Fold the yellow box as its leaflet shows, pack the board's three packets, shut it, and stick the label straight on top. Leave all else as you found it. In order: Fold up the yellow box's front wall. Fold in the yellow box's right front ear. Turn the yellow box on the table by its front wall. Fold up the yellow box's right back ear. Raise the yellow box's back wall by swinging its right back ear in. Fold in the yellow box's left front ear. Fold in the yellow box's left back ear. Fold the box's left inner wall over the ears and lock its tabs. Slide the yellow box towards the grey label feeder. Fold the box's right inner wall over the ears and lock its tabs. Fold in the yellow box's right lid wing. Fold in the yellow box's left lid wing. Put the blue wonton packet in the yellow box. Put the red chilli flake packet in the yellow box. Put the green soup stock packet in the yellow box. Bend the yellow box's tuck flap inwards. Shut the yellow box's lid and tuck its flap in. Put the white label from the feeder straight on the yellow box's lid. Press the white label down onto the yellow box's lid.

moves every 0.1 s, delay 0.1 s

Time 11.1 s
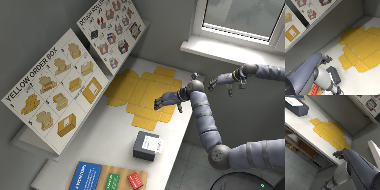C549 R610788502500600500405500532096t515488623i521606624m504606625r487607622l472604602e713749493 L534763454500600500595500468096t515512623i521394624m504394625r487393622l472396602e573725367

hold
B501500502
B503500508
B506500517
B510500527
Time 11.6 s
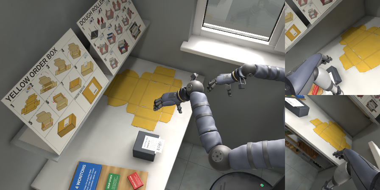C549 R608788501500600500405500531096t515488623i521606624m504606625r487607622l472604602e712749493 L532763452500600500595500469096t515512623i521394624m504394625r487393622l472396602e573725366

R498500499 L498501498 B513500535
B515501542
R498500499 B518501548
B521501554
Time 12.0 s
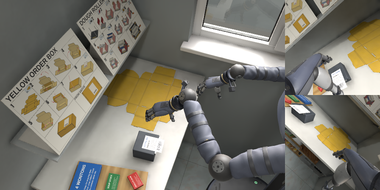C549 R591788494500600500402500519096t515488623i521606624m504606625r487607622l472604602e697749498 L521763437500600500598500480096t515512623i521394624m504394625r487393622l472396602e572725357

B523501560
B525502566
R499500499 L499500498 B526502570
B527502573
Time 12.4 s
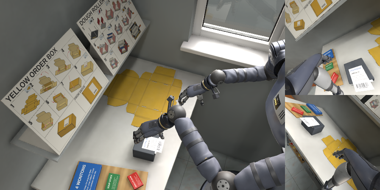C549 R564789478500600500400500500096t515488623i521606624m504606625r487607622l472604602e669749502 L507763408500600500600500500096t515512623i521394624m504394625r487393622l472396602e572725341

B529502575
B530502578
B530502580
B530502580
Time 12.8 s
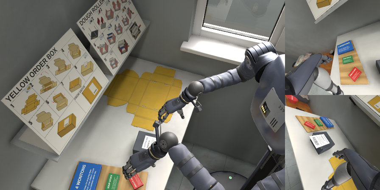C549 R540788456500600500402500480096t515488623i521606624m504606625r487607622l472604602e633749500 L498763375500600500598500520096t515512623i521394624m504394625r487393622l472396602e577725320

B530503579
L501500499 B529503578
B528502574
B527502569
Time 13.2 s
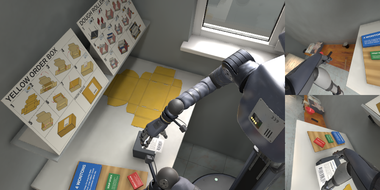C549 R515789418500600500412500453096t515488623i521606624m504606625r487607622l472604602e596749489 L498763329500600500588500547096t515512623i521394624m504394625r487393622l472396602e587725301

B526502567
B524502562
B521502556
L500499501 B519502550
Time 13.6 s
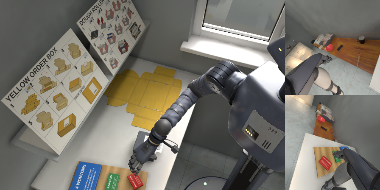C549 R504789387500600500423500436096t515488623i521606624m504606625r487607622l472604602e568749472 L505763297500600500577500564096t515512623i521394624m504394625r487393622l472396602e599726287

B516501543
B513501535
B511501529
R501500502 B508501522
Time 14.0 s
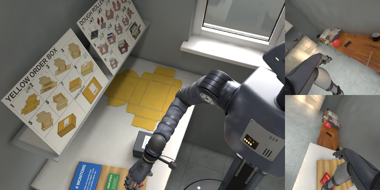C549 R501789367500600500432500427096t515488623i521606624m504606625r487607622l472604602e552749459 L513763278500600500569500573096t515512623i521394624m504394625r487393622l472396602e608725279

L500500501 B504501513
R500499502 L500500502
B500501499
B500501493
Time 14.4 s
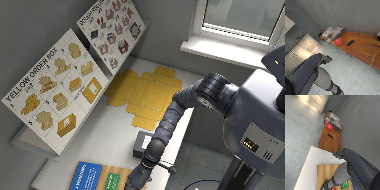C549 R500788363500600500434500425096t515488623i521606624m504606625r487607622l472604602e548749454 L515763274500600500566500575096t515512623i521394624m504394625r487393622l472396602e611726277

B501501486
B501501479
B501501473
L499500501 B501501468
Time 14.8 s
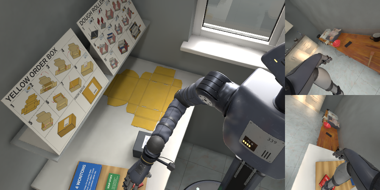C549 R499788369500600500430500428096t515488623i521606624m504606625r487607622l472604602e551749457 L509763279500600500570500571096t515512623i521394624m504394625r487393622l472396602e606726277

B502501464
R500500501 B502501458
B502501453
B502501448
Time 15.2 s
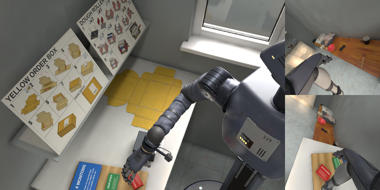C549 R497788383500600500422500437096t515488623i521606624m504606625r487607622l472604602e558749464 L497763293500600500578500563096t515512623i521394624m504394625r487393622l472396602e594726279

R500500501 B502501444
L500499501 B502501440
B503501436
B503501432
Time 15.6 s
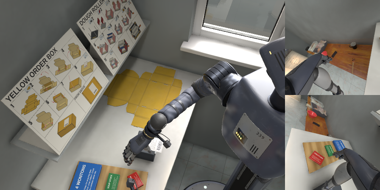C549 R498789404500600500412500452096t515488623i521606624m504606625r487607622l472604602e572749473 L482763315500600500588500548096t515512623i521394624m504394625r487393622l472396602e575725285

B503501428
B504501426
L500500501 B504501423
L500500501 B504501419
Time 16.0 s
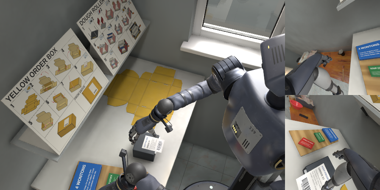C549 R503789426500600500405500469096t515488623i521606624m504606625r487607622l472604602e591749480 L470763342500600500595500530096t515512623i521394624m504394625r487393622l472396602e554725296

R501500501 B504501418
B504501417
B504501415
B504501415
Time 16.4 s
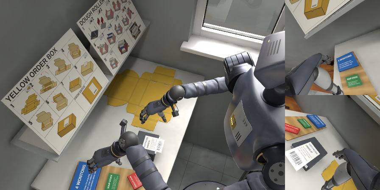C549 R518789456500600500400500497096t515488623i521606624m504606625r487607622l472604602e615749483 L462763385500600500600500503096t515512623i521394624m504394625r487393622l472396602e533725314

B504501414
B504501414
B505501415
B505501417
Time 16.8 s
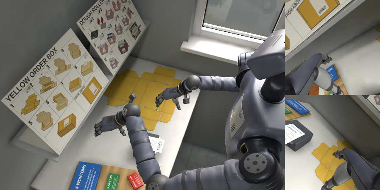C549 R536789476500600500402500520096t515488623i521606624m504606625r487607622l472604602e639749480 L466763419500600500598500480096t515512623i521394624m504394625r487393622l472396602e516725338

B505502417
B504502419
B504502421
B504502424
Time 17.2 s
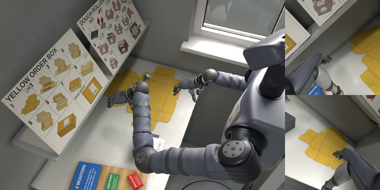C549 R563789495500600500411500546096t515488623i521606624m504606625r487607622l472604602e661749471 L480763460500600500588500453096t515512623i521394624m504394625r487393622l472396602e506725364

B504502427
B504502430
B504502433
R499499499 B503502437
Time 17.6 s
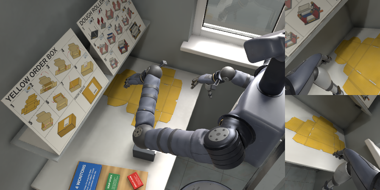C549 R587789504500600500424500565096t515488623i521606624m504606625r487607622l472604602e678749459 L498763488500600500576500435096t515512623i521394624m504394625r487393622l472396602e503725389

B503502441
L500499499 B502502447
B502502451
L499500499 B502502457
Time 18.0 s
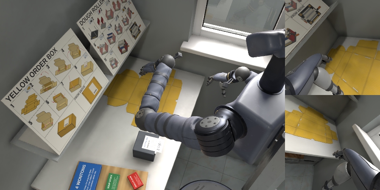C549 R608788507500600500436500577096t515488623i521606624m504606625r487607622l472604602e690749447 L518763507500600500564500423096t515512623i521394624m504394625r487393622l472396602e505725409

R499500500 B502502462
B502502467
B501502473
L499500499 B501502478
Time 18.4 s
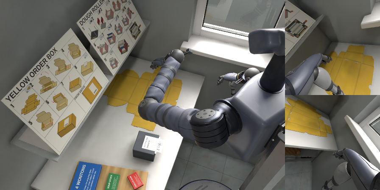C549 R619788507500600500444500583096t515488623i521606624m504606625r487607622l472604602e696749437 L530763516500600500556500417096t515512623i521394624m504394625r487393622l472396602e508725423

B501502485
B501502491
R498500500 B500502495
hold
